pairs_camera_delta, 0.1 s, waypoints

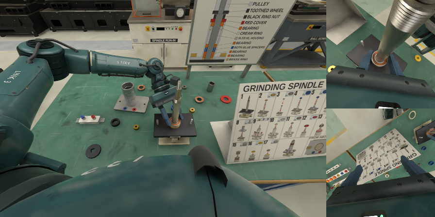R 388 -74 205, 0 64 77, -97 -20 17, 110. L 45 43 487, 39 92 10, -85 40 -34, 45. Base. Head 15 50. Camera 501, 0 -64 -77

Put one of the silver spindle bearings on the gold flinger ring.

R: position x=+0 y=+0 z=+0 | L: position x=+0 y=+0 z=+0 rotation rx=-0.2 ry=+0.0 rz=+0.4 grip=+10 | base forward=+0 left=+0 turn_left=+0.0 | head pan=-0.3 tilt=-0.1
